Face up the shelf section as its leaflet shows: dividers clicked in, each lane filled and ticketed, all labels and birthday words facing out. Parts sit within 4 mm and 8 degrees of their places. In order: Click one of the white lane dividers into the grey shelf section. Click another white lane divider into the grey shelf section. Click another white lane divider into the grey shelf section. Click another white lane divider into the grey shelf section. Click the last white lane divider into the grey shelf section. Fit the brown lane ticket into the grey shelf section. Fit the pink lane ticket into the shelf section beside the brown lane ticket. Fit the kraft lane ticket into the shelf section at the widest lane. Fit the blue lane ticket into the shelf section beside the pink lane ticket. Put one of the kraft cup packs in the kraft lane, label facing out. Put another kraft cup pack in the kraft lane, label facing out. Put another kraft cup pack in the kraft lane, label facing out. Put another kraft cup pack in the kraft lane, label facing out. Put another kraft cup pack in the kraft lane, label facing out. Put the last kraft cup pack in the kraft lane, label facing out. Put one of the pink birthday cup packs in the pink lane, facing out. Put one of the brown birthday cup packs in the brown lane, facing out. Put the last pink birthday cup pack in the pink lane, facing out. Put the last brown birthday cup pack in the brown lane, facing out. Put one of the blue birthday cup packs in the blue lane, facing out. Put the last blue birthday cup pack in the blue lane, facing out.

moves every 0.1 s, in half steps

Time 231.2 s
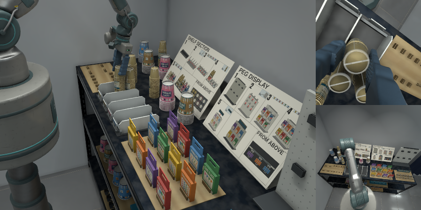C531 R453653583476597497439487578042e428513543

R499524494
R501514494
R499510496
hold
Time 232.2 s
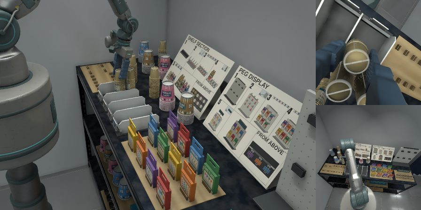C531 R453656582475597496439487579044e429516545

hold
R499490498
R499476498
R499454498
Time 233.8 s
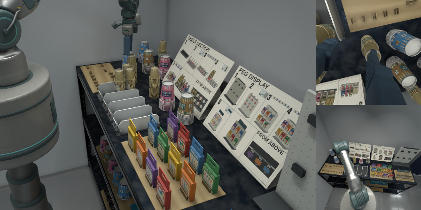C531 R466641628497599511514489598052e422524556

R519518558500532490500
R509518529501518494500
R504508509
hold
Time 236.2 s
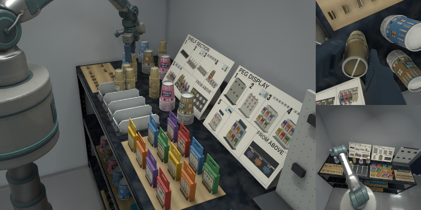C531 R469655636504599511527488595042e422537563

R499434498
R499428498
R499442496
R499464496
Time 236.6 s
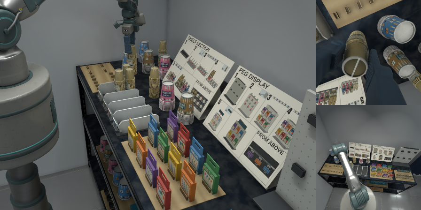C531 R469643636504599511527488595042e421530561

R500482498
hold
hold
hold
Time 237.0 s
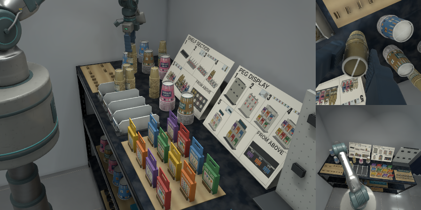C531 R470642636504599511527488595042e421529560

R497484495
R496466493
R490438481
R484418465500502500500
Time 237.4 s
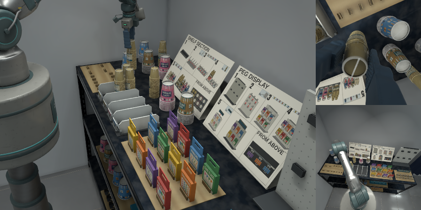C531 R468634634504599511527488595042e419524558

R472402438500504500500
R460396416500506500500
R452398400500508500500
R450408391500508502500
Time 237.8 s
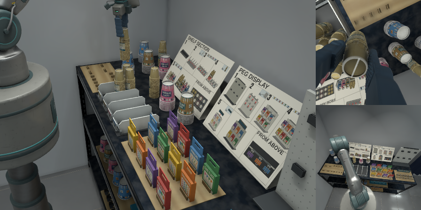C531 R460614618505599512532487594042e412502545

R450438391498508501500
R452470398498508501500
R461512421
R473542442498504501500
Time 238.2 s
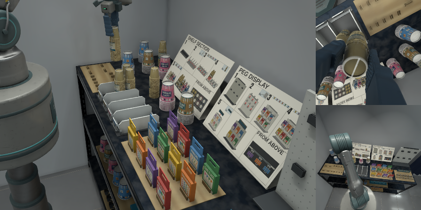C531 R452610600505599512536487592042e404488531

R485568468
R492574484
R496558493
R497534495
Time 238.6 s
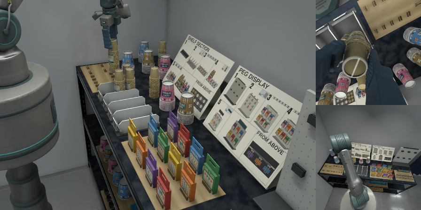C531 R450624597505599511537488592042e407492535

R499512496
R499502496
hold
hold
R498504500
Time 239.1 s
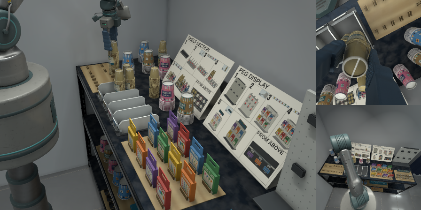C531 R450625597505599511537488592042e408493536

R498514500
R500530500
R500544498
R502556492
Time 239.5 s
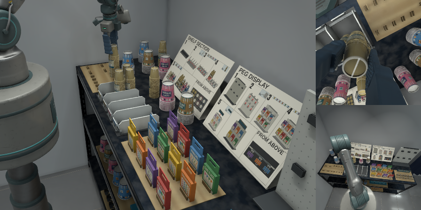C531 R451631597505599511537488592042e410496539

R501562488
R500556490502500499500
R499542494
R499522496
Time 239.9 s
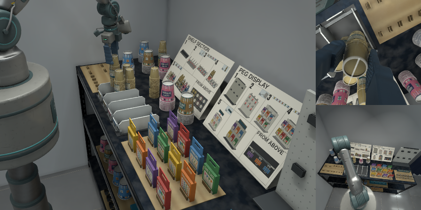C531 R451643596505599511537488592042e414502543

hold
hold
hold
R499514498498500500500
R499532498
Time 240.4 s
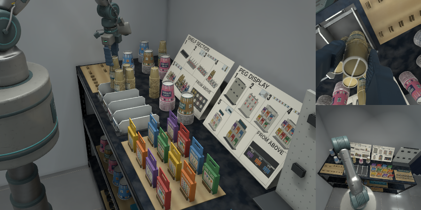C531 R451645596506599511537488592042e414503544

R499542498
R500538498
R504532501
R507524504
